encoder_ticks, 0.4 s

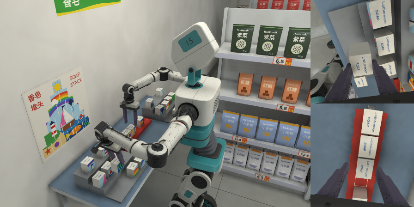R joints 95 4 -97 72 -84 85 -21, 495 28 132, 1 0 -100, 100 -3 1, 66. L joints 70 91 -66 104 109 -92 -83, 350 425 168, -4 -31 -95, 99 -12 0, 46. Torso joints 364. Base. Camera -263 1269 1059, 37 -80 -48, -91 -41 -2
3129,2088,945,2862,1097,3017,1811,66,2844,3086,1300,3231,3291,1001,1103,46,364,0,0,2048

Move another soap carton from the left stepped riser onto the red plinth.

3151,2264,948,3037,1102,3029,1821,66,2910,2959,1318,3310,3283,977,1327,40,368,0,0,2048
